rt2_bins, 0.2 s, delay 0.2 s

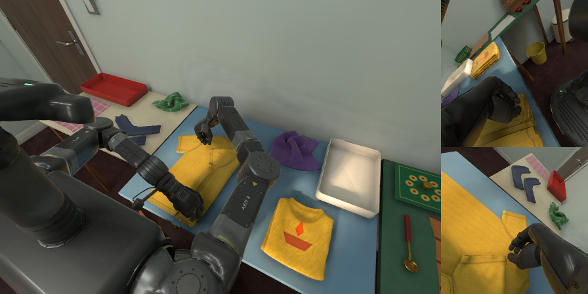R 553 70 53, 0 -14 -99, 0 99 -14, 3, tips 15 38 125, 21 56 125, 4 56 126, -13 56 122, -28 58 109. L 242 -33 21, 0 0 -100, 0 100 0, 3, tips 15 -37 124, 21 -56 126, 4 -55 125, -13 -56 121, -28 -58 109. Base. Camera 33 -304 725, 57 34 -74, 46 -89 -5

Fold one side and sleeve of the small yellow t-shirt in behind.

0 128 128 128 128 128 128 247 128 128 128 128 128 128 128 128 128 128 128 128 128 128 128 128 125 127 128 128 128 246 128 128 128 128 128 128 128 128 128 128 128 128 128 128 128 128 128 128
